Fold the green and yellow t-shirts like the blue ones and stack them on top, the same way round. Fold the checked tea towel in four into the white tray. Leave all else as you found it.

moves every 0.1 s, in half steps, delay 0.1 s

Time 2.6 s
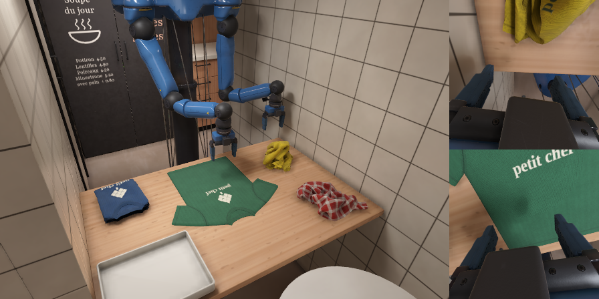C531 R501679526500600500406500465094e439630577 L569679605500600500406500465094e504643645

hold
B502498501
B508494505
B515489510
B523483515
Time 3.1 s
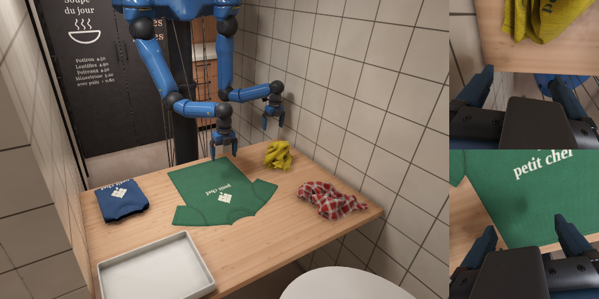C531 R502678524500600499407500463094e439630573 L568679603500600500407500463094e503643642

L499500493 B528479518
B532476520
B533475521
B533476522
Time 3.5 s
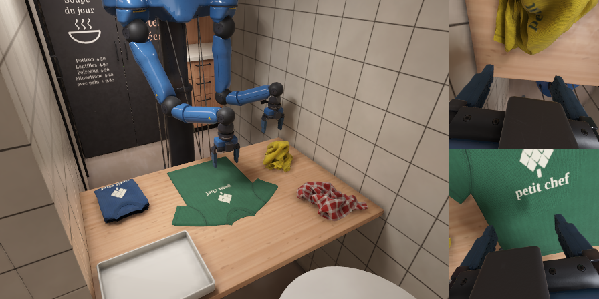C531 R504679510500600500409500458094e439630556 L566679593500600500409500458094e498643629

B530478520
B526481518
B521485514
B514489510
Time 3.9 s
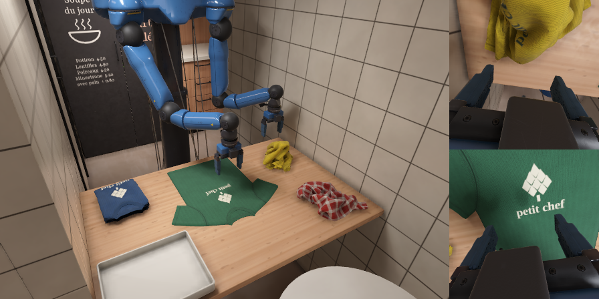C531 R508679499500600500412500453094e440630541 L565679586500600500412500453094e495643617

B507495504
hold
hold
hold
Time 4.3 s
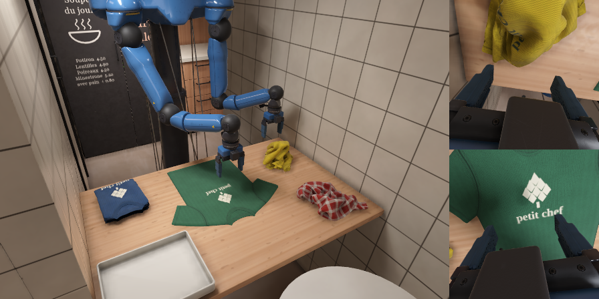C531 R508679498500600500412500452094e440630539 L565679585500600500412500452094e495643615

hold
hold
R497502494500498500460 L495498486500506500460
R496500493500494500460 L491494473500512500460
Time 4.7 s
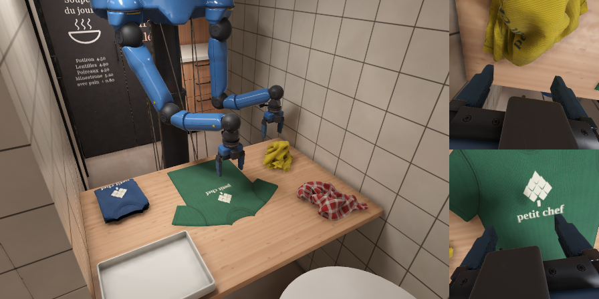C531 R508679498500600500413500452094e440630539 L564679584500600500411500454094e495643616

R495500491500490500460 L485492459500520500460
R493502487500486500460 L478490443500528500500
R490502481500484500464 L476490432500532500500
R491502479500482500500 L477492427499532499460
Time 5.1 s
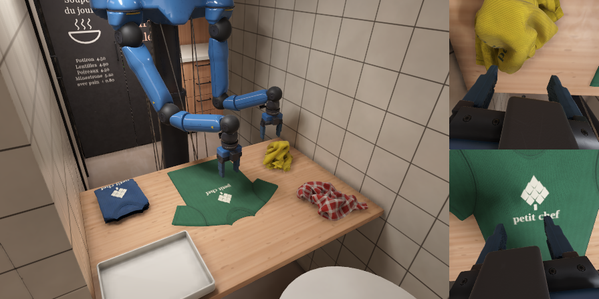C531 R506679495500600500418500443054e440630538 L560677572500600501404500472067e497643614

R489504477500480500500 L477492427499532499473
R489504477500480500500 L483496447499524501500
R493500487500486500500 L493498479
hold
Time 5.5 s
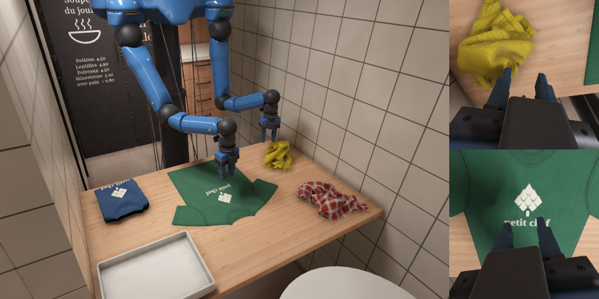C531 R504680490500600500426500433040e439630536 L557676561500600500401500489040e500643611

L500500503499500499500
R500500500
hold
hold
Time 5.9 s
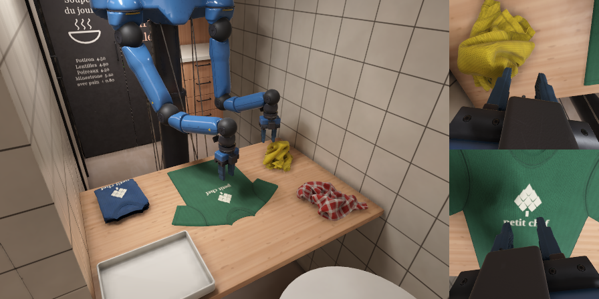C531 R504680490500600500426500432040e439630536 L557676561501600500401501489040e500643611

hold
hold
hold
hold
hold
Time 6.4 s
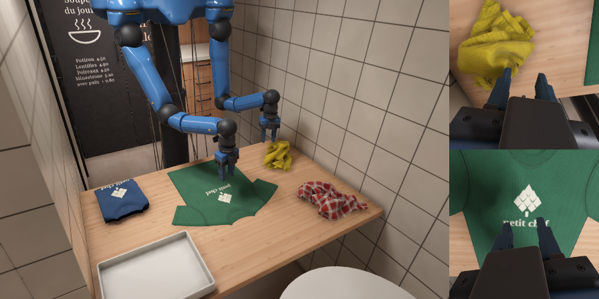C531 R504680490500600500426500432040e439630536 L557676561501600500401501489040e500643611

R500498503 L500498503
hold
hold
hold
R500504500 L500504500
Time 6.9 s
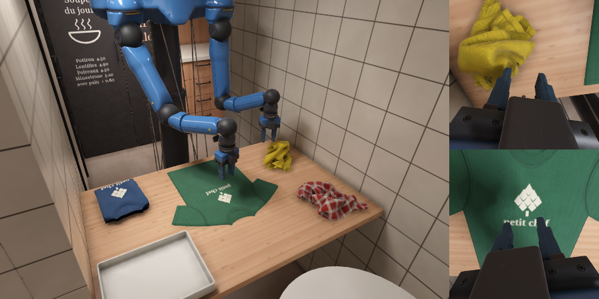C531 R504680491500600500426500432040e439630536 L557676561501600500401501489040e499643611

R500518500e500518500 L500518500e501518499
R500534500e499538501 L500534500e501536499
R499544501e499546501 L500544500e500544500
R500548500e499542501 L500548500e499542501
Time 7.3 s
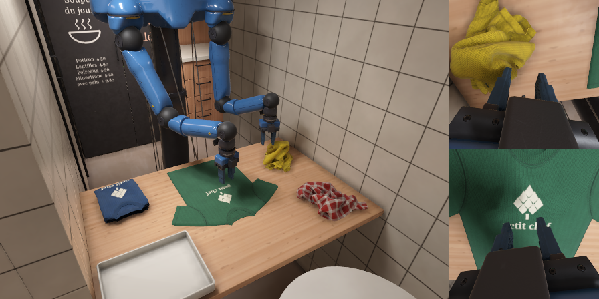C531 R504687491500600500426500432040e439636536 L557683561501600500401501489040e499649612

R500546500e500542500 L500546500e499540501
R500536500e500540500 L500536500e501540499
R500520500e500532500 L500520500e503532497
hold
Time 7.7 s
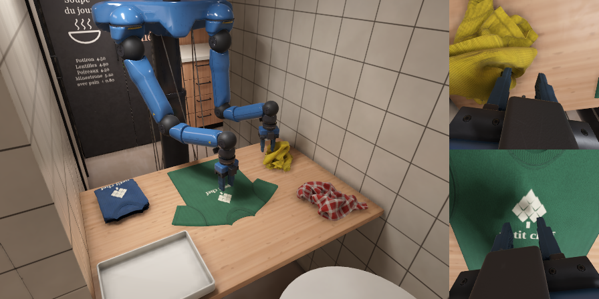C531 R504695491500600500426500432040e439644536 L557691561501600500401501489040e499658611

hold
hold
hold
hold
hold
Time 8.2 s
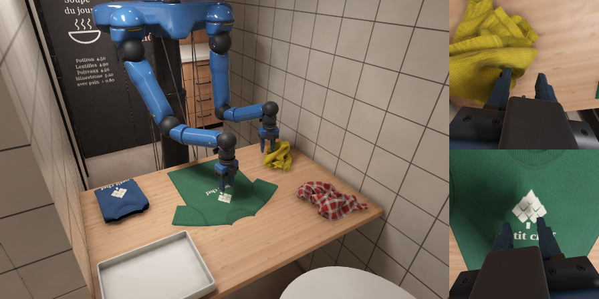C531 R504695491500600500426500432040e439645536 L557691561501600500401501489040e499658611

R497500497500496500500 L493494484494508497500
R496500493500492500500 L488488464487516493500
R492502486500488500500 L483486450485524490500
R489502480500482500500 L483488442485528490500
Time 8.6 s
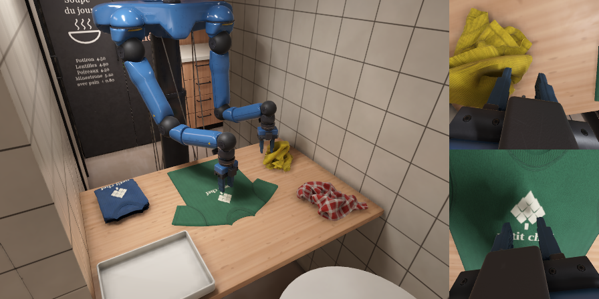C531 R504695489500600500430500428040e439644536 L555689555505600492400505499040e498658612

R488502473500474500500 L483494436490530493500
R485504467500468500500 L484500435497530497500
R482504464500466500500 L486504433501528499500
R481506466500464500500 L487508432501528499500
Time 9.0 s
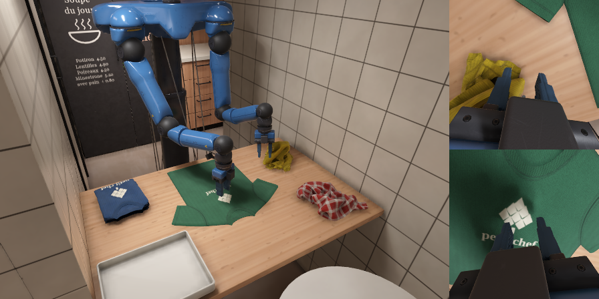C531 R500696482500600500448500414040e439644532 L551689540506599487403509522040e501658607

R482504467500464500500 L489508433503528500500
R482504467500464500500 L489508436503528500500
R484504466500466500500 L489510436503528500500
R484502466500466500500 L489512436506528500500
